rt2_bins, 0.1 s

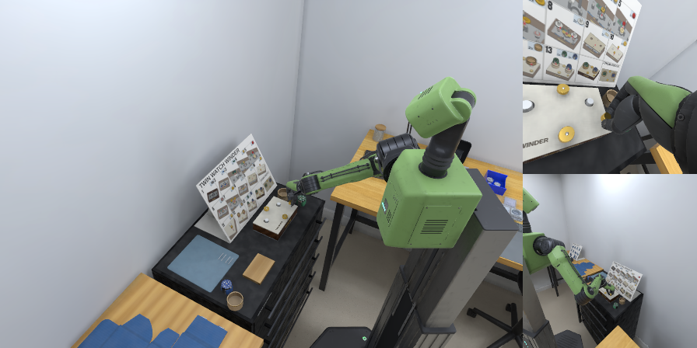R 331 -467 970, 4 -4 -100, 35 -94 5, 5, tips 15 32 124, 16 59 125, 6 45 62, -10 42 56. Base. Camera 499 709 2147, -2 -75 -66, -100 1 2

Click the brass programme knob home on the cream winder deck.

0 127 128 127 128 128 128 255 128 128 128 128 128 128 128 128 128 128 128 128 128 128 128
